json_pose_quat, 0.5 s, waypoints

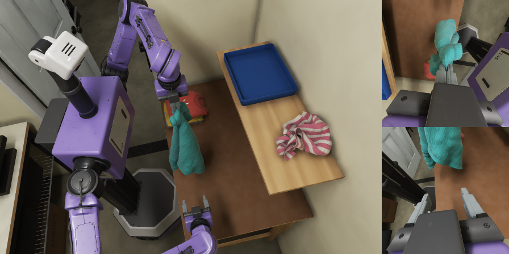R 411 -235 217, -20 79 -58, 97 25 0, 70. L 360 5 526, -1 -1 -100, -97 -23 1, 5. Base. Camera 490 -502 1223, -9 52 -85, 100 4 -8
{"right": {"position": [0.411, -0.235, 0.217], "rotation": [0.364, -0.545, -0.700, -0.282], "gripper": 0.070}, "left": {"position": [0.360, 0.005, 0.526], "rotation": [0.004, 0.786, -0.618, 0.000], "gripper": 0.005}, "base": [0.000, 0.000, 0.000]}

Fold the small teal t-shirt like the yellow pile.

{"left": {"position": [0.360, 0.005, 0.527], "rotation": [0.007, 0.786, -0.618, -0.004], "gripper": 0.006}, "base": [0.000, 0.000, -0.001]}
